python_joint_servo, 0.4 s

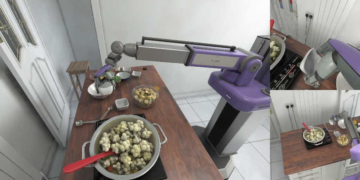R joints 6 97 261 34 -68 -12, 873 42 1110, -8 46 -89, 99 17 0, 42, tips 15 0 122, 14 82 123, 7 32 70, -8 29 65, -17 31 57. Torso joints 689. Camera 800 614 1522, -12 -79 -60, -99 16 -1
arm.servo_j([0.111, 1.697, 0.261, 0.600, -1.179, -0.202])
arm.gripper.move(0.042)
arm.move_thumb(0.015, 0.000, 0.122)
arm.move_index(0.014, 0.082, 0.123)
arm.move_middle(0.007, 0.032, 0.070)
arm.move_ring(-0.008, 0.029, 0.065)
arm.move_little(-0.017, 0.031, 0.057)
torso.move(0.689)

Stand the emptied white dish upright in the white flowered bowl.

arm.servo_j([0.131, 1.695, 0.273, 0.338, -1.118, -0.300])
arm.gripper.move(0.027)
arm.move_thumb(0.015, 0.025, 0.120)
arm.move_index(0.016, 0.061, 0.121)
arm.move_middle(0.007, 0.032, 0.071)
arm.move_ring(-0.008, 0.029, 0.063)
arm.move_little(-0.016, 0.030, 0.058)
